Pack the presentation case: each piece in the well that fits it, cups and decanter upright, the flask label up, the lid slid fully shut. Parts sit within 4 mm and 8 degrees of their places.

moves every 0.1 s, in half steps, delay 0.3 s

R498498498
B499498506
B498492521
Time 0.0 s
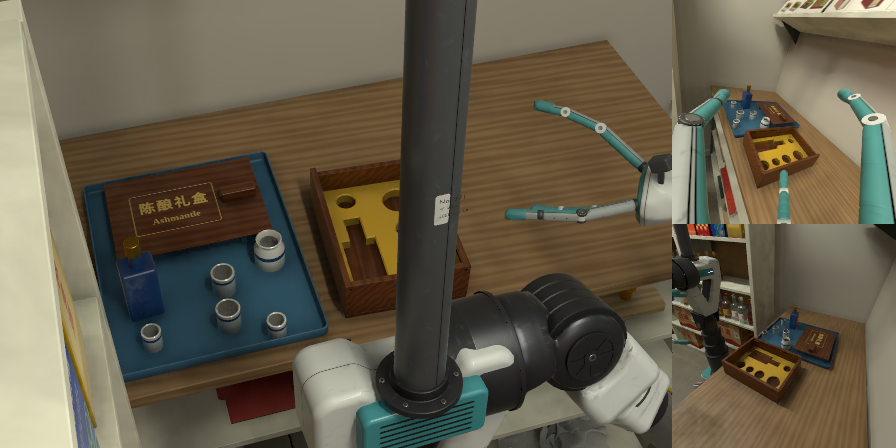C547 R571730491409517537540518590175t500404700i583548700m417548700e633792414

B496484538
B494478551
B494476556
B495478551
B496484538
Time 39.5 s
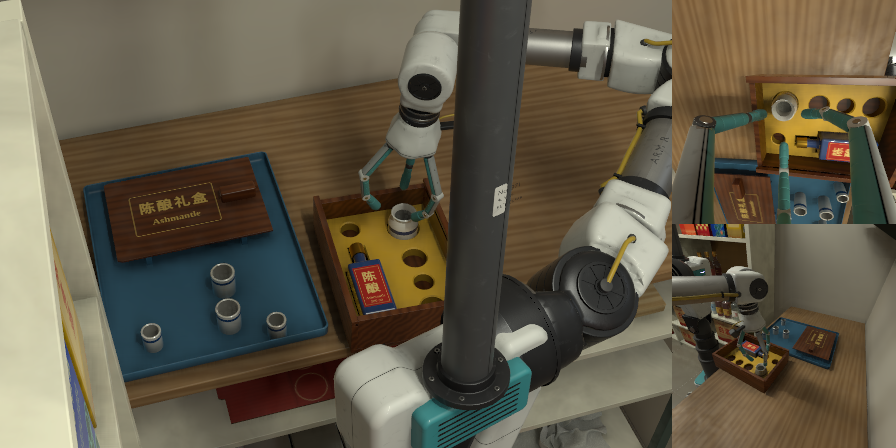C547 R527778528487599509473505404060t500464699i532518700m468518699e624702510

R396486425491482533500e476508515
R393488424489482526500e454502525
R390492425490482516500e432494534
R388496424492482506500e400488540
R386502424492482497500e377478539
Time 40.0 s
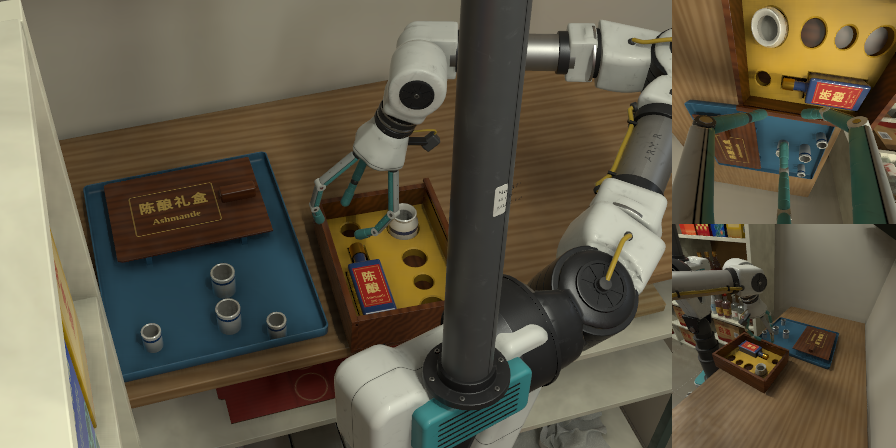C547 R502773511462593499486494401060t500464699i532518700m468518699e618701513

R384504423492482491500
R386506426492482485500
R391506428493482483500
R404510434494484485500
R434518452497490491500
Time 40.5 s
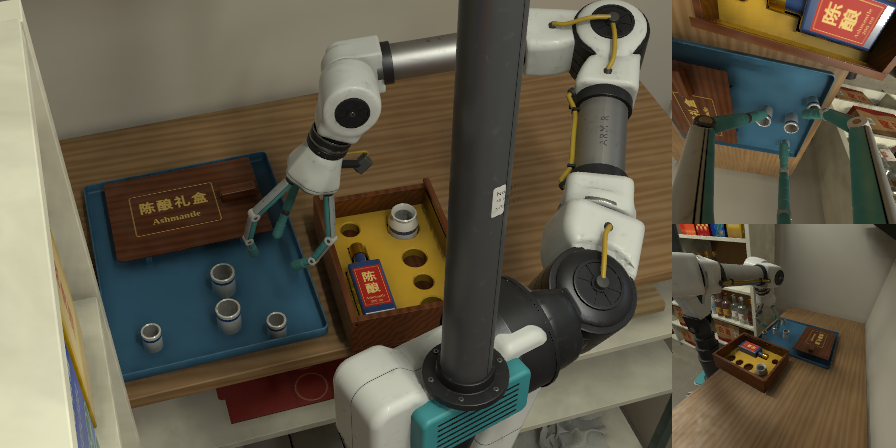C547 R477774495466593488500487401060t500464699i532518700m468518699e588696521

R465526473499494496500
R487522489
R496516494
hold
hold
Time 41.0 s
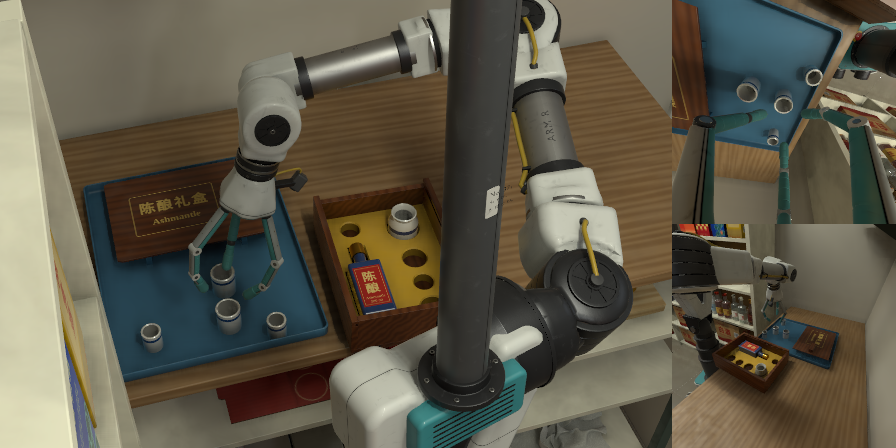C547 R464778485475595483507484401060t500464699i532518700m468518699e566696522

R499498497500500500500
hold
hold
R499512497t500502500i498498500m502499500
R499526497t500504500i496497500m504498500
R499542497e497514503
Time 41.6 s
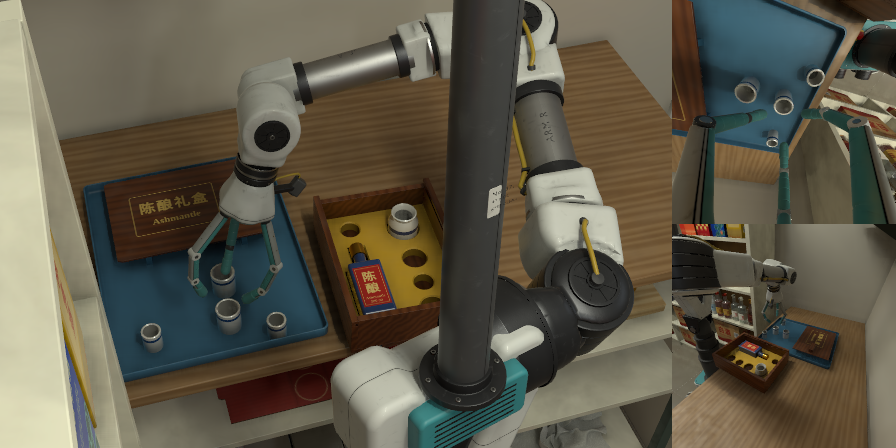C547 R463779485474595483507484401060t500464699i532518700m468518699e566697522

R499548497t500503500i495497499m505497499e494522504
R499550496t500501500i499500500m501499500e496524505
R501548496t500503499i495498499m504497499
R501538498t500500501i501501501m499501501
R499530496
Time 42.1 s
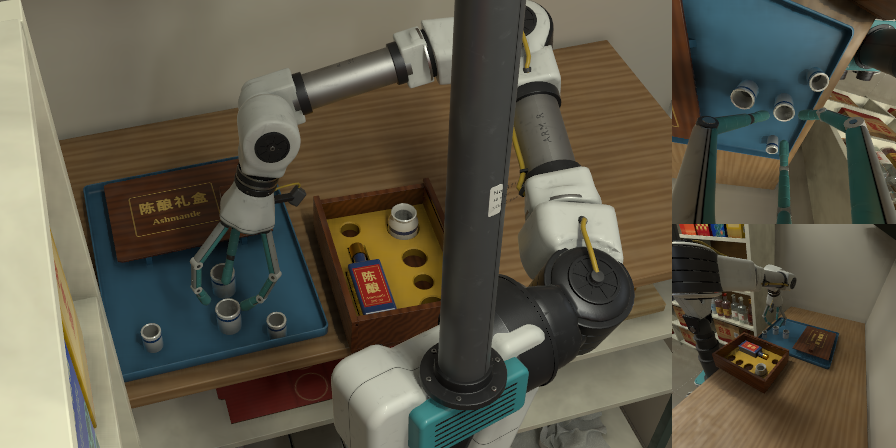C547 R463787485474595483507484401049t500468699i526515699m474515699e565700523

R499518497t500499501
hold
hold
hold
Rt500504500i497498500m503498500
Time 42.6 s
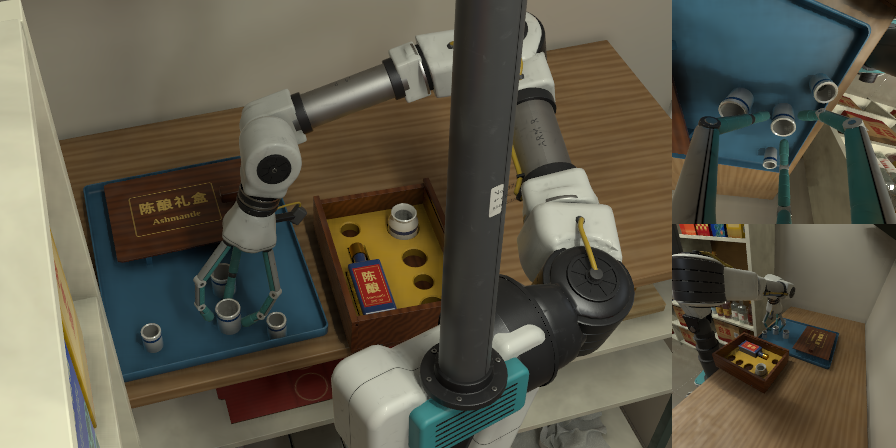C547 R463794485474595483507484401050t500469700i527516700m473516700e564703524

R499500497t500506500i495497500m505497500
Rt500506500i495497500
Rt500506500i495497500m505497500
Rt500502499i497498499m502499499
R499496496t500506498i492495497m507496498
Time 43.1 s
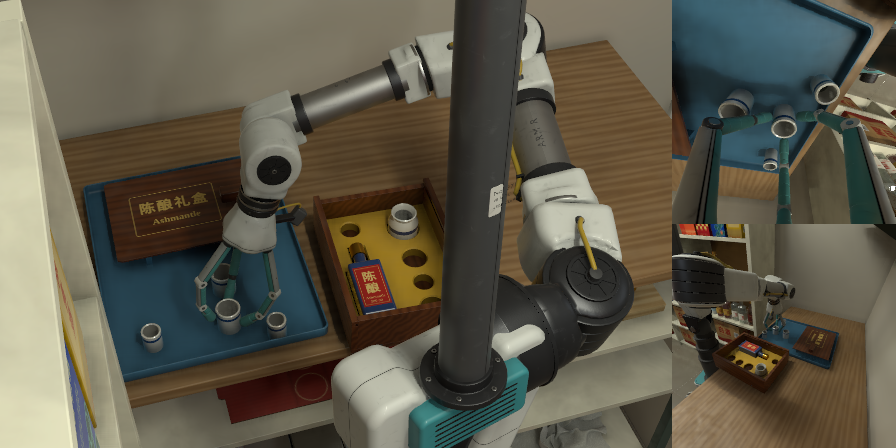C547 R463795485474595483507484401039t500474700i522513700m477513700e564703524

R499484496t500510497i487492496m512493496
R501464496t500510497i487492496m512493496
R501436498t500510497
R501414498
R507396498502492501500i487492496
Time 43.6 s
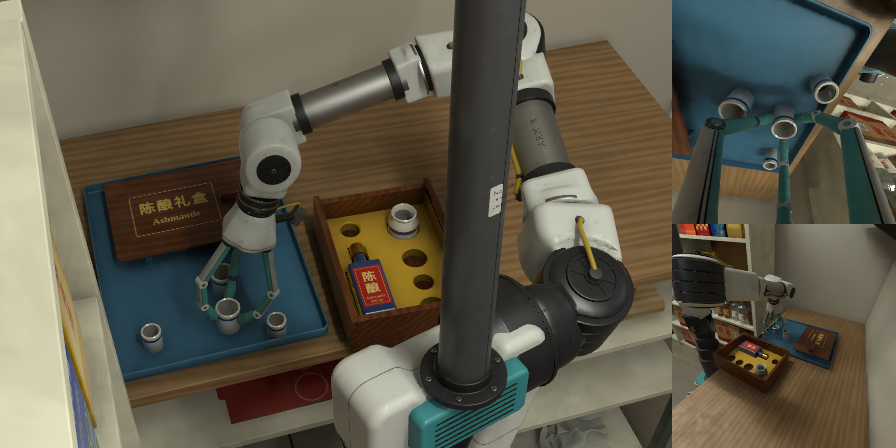C547 R463792485474595483507484401033t500477699i520512699m480512699e564702524

R520396498502482501500
R534422501502470501500
R544458502500462500500e542498501
R550488502501456498500e539510505
R550496502503454499500e534520505
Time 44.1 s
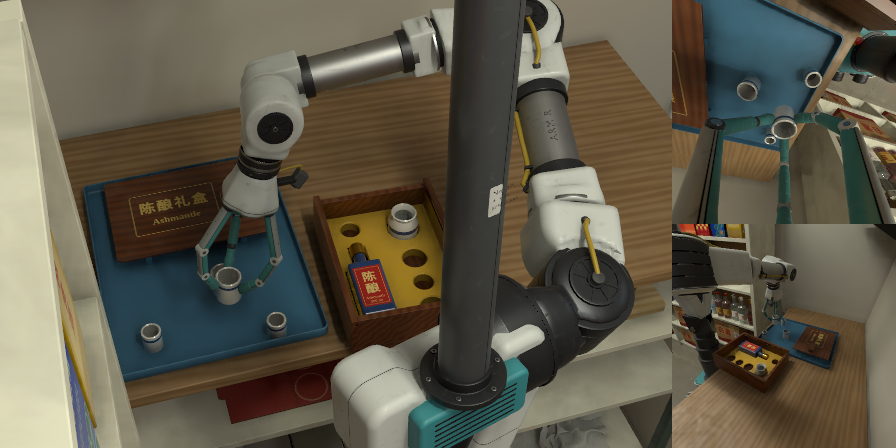C547 R466772485475595482516486402033t500478699i520512699m480512699e570695522

R552498503503454499500e535522508
R552498503503456499500
R552498503503456499500
R550498502502454501500
R550498502502454501500
